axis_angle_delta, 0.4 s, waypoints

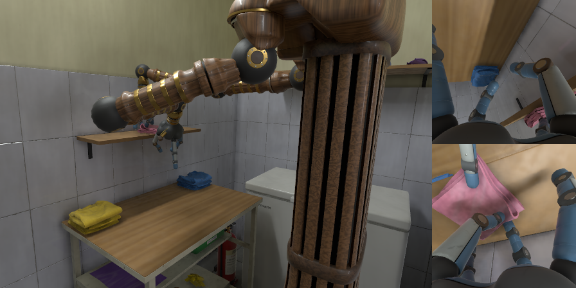R 889 -27 446, 0 0 -100, 88 47 0, 1, tips 0 -11 181, 116 0 177, 0 10 183, -115 0 177. L 697 -10 332, 48 -22 -85, 42 91 0, 40, tips 0 29 179, 145 0 159, 0 -30 179, -146 0 158. Base. Camera -251 897 592, 56 -81 -17, -82 -58 3

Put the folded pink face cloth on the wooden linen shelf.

right position: -0.2 0.5 0.9; gripper: 0.0; thumb: 0.0 1.2 -0.7; index: 0.0 0.0 0.0; middle: 0.0 -2.0 -1.1; ring: 0.0 0.0 0.0
left position: 0.0 0.0 -0.2; rotation: 0.45 0.89 -0.05 1.0; index: 0.1 0.0 -0.1; middle: 0.0 -0.1 -0.1; ring: 0.8 0.0 0.7
